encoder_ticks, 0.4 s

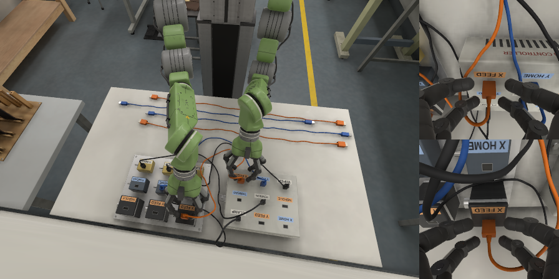R joints -16 53 2 48 145 89 80, 785 -36 935, 50 -1 -87, 0 100 -1, 35, tips 18 -26 131, 18 26 131, -18 21 146, -18 -22 146. L joints -9 19 9 96 137 116 58, 643 131 921, 50 0 -87, 0 100 0, 36, tips 18 26 130, 18 -26 131, -18 -21 147, -18 21 146. Torso joints 700. Base. Camera 865 68 1580, -46 -9 -89, -14 99 -3
1868,2651,2075,2596,3703,3056,2958,35,18,-26,131,18,26,131,-18,21,146,-18,-22,146,1949,2270,2147,3146,3605,3371,2712,36,18,26,130,18,-26,131,-18,-21,147,-18,21,146,700,0,0,2048

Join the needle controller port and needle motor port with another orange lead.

1873,2582,2165,2689,3625,3246,2822,36,18,-26,131,18,26,131,-18,22,146,-18,-22,146,1950,2256,2227,3162,3477,3566,2534,36,18,26,131,18,-26,131,-18,-21,147,-18,22,147,700,0,0,2048
